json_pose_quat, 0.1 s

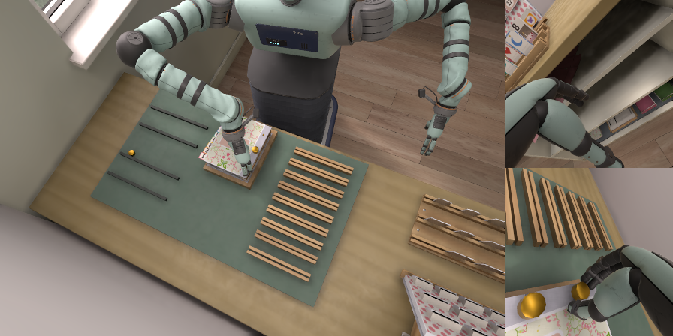R 522 -41 853, 1 0 -100, 88 47 1, 28, tips 13 19 105, 17 59 105, 3 60 106. L 247 505 720, -1 0 -100, -100 0 1, 81, tips 13 10 103, 18 -89 104, 3 -90 105. Base. Camera 886 182 1832, -34 -19 -92, -26 96 -10
{"right": {"position": [0.522, -0.041, 0.853], "rotation": [0.003, 0.517, 0.856, 0.001], "gripper": 0.028, "thumb": [0.013, 0.019, 0.105], "index": [0.017, 0.059, 0.105], "middle": [0.003, 0.060, 0.106]}, "left": {"position": [0.247, 0.505, 0.720], "rotation": [0.003, 0.707, -0.707, -0.001], "gripper": 0.081, "thumb": [0.013, 0.010, 0.103], "index": [0.018, -0.089, 0.104], "middle": [0.003, -0.090, 0.105]}, "base": [0.000, 0.000, 0.000]}

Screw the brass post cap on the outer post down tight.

{"right": {"position": [0.522, -0.041, 0.854], "rotation": [0.002, 0.520, 0.854, 0.001], "gripper": 0.023, "thumb": [0.013, 0.023, 0.105], "index": [0.017, 0.056, 0.105], "middle": [0.003, 0.056, 0.106]}}
